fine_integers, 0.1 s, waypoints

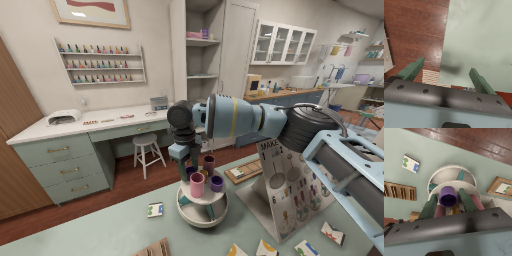R 525 -151 142, -11 -7 -99, 52 -85 0, 53. L 344 428 170, 1 0 -100, 0 -100 0, 110. Base. Camera 215 -34 474, 83 -33 -44, -37 -93 0
52545,-15085,14190,29823,8353,-1966,5311,34426,42827,16953,-31372,16,-129,11000,0,0,0

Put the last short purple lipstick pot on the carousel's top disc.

52543,-15110,16707,29754,8323,-2023,5311,34361,42813,16953,-31416,-13,2,11000,-47,48,1
